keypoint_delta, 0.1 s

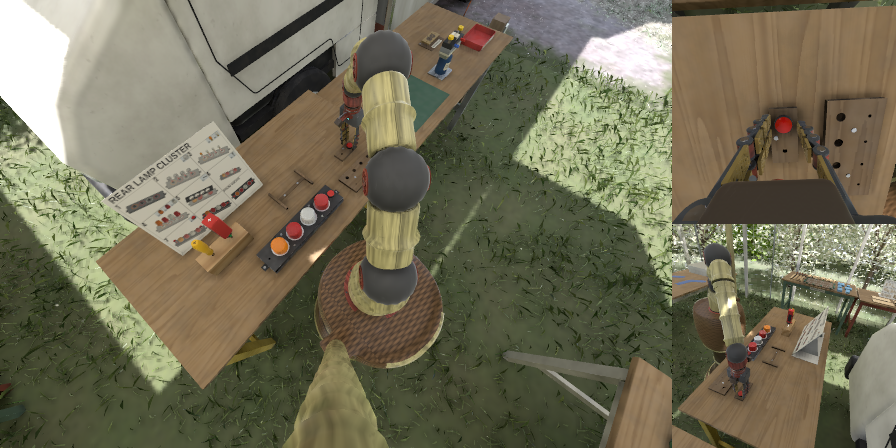R 64 852 766, 0 100 -1, 77 -1 -64, 42. Base. Camera 897, 0 92 39, 100 0 0

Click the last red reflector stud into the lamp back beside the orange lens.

R500511499500500501500500501 B500500500
